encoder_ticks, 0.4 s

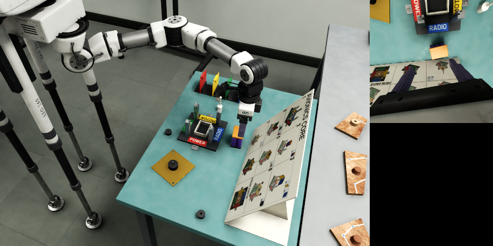R joints -41 96 88 75 85 94 139, 850 28 139, 0 0 -100, -11 99 0, 87. Torso joints 619. Base. Camera 915 -693 884, -25 64 -73, 93 36 -1
1587,3135,3044,2905,3019,3113,3629,87,619,0,0,2048

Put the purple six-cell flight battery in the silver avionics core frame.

1588,3131,3047,2905,3021,3110,3627,87,619,0,0,2048
